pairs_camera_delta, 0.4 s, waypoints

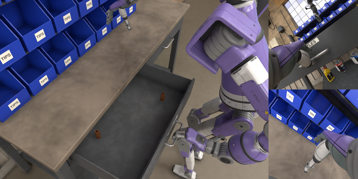R -75 -309 979, 0 69 73, -87 -35 33, 96, tips 15 -12 123, 21 106 124, 4 106 125, -13 107 122. L 201 219 967, -67 20 71, 59 73 35, 0, tips 15 -46 123, 23 -55 125, 4 -51 124, -12 -58 121. Camera 890, 0 -69 -73

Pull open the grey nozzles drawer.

R: position x=+1 y=+0 z=+0 | L: position x=+5 y=+1 z=-5 rotation rx=-0.1 ry=+0.0 rz=-0.1 grip=+4 thumb thumb_x=-1 thumb_y=+8 thumb_z=+0 index index_x=-3 index_y=-8 index_z=+0 middle middle_x=+0 middle_y=-9 middle_z=+0 ring ring_x=+0 ring_y=-8 ring_z=+0
